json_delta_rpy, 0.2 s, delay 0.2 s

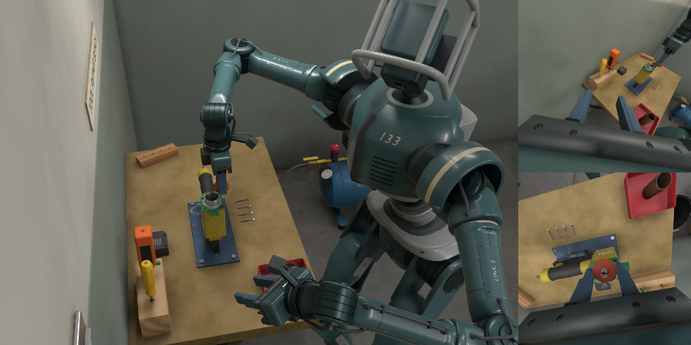R 400 -234 246, -1 0 -100, 25 97 0, 39. L 517 188 333, 34 -80 -49, -92 -40 1, 44. Base. Camera 808 826 1147, -35 -71 -61, -89 45 -1

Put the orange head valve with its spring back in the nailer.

{"right": {"position": {"x": 4.3, "y": -1.1, "z": -0.7}, "grip": 0.27}}
